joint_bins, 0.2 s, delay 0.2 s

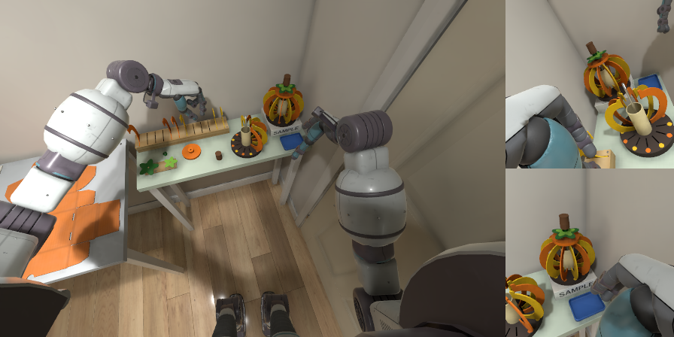R joints 10 13 1 133 15 -93 49, 537 -196 212, 12 46 -88, 88 -46 -12, 119, tips 21 -14 152, 30 130 154, 6 130 155. L joints 44 39 -33 97 71 -64 -23, 697 162 196, 3 -15 -99, -59 79 -14, 0, tips 21 -43 153, 24 -73 155, 9 -54 93. Torso joints 554. Base. Camera 115 -4 758, 51 -3 -86, -6 -100 0

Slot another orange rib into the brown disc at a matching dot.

128 128 128 128 128 128 128 255 128 128 128 128 128 128 128 128 128 129 133 134 110 146 126 86 1 128 128 128 128 128 128 128 128 128 128 128 128 128
